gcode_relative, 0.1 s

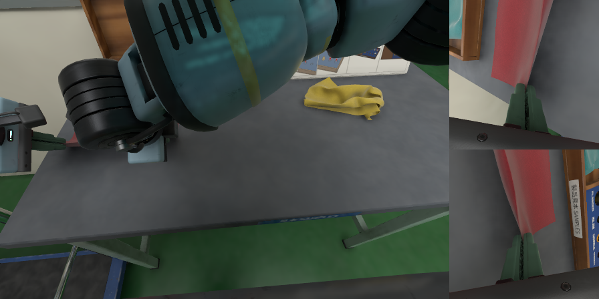R 501 106 51, 54 3 -84, 84 1 54, 2. L 498 324 49, 54 -3 -84, -84 -1 -54, 2. Base. Head -4 53. Camera 231 -5 354, 60 -4 -80, -7 -100 0

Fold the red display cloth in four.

T1 G91 G1 X-4.4 Y0.1 Z-5.0 A0.0 B0.0 C0.0 S0.7
T2 G91 G1 X-4.4 Y0.9 Z-4.7 A0.0 B0.0 C0.0 S1.3
